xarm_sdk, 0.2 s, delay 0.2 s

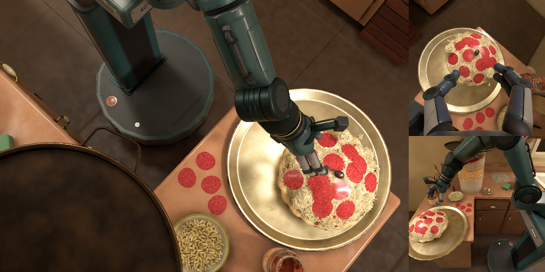R 648 -54 227, 57 24 -79, 62 -76 21, 55, tips 0 -36 122, 10 34 123, -10 34 123. Camera 580 -305 972, -15 16 -97, 74 68 0
arm.set_servo_cartesian([648.2, -54.4, 226.9, 164.9, -35.5, 48.2])
arm.set_gripper_position(444)
arm.move_thumb(0.0, -35.5, 122.3)
arm.move_index(9.7, 34.1, 123.1)
arm.move_middle(-9.7, 34.4, 123.0)

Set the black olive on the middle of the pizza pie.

finish()
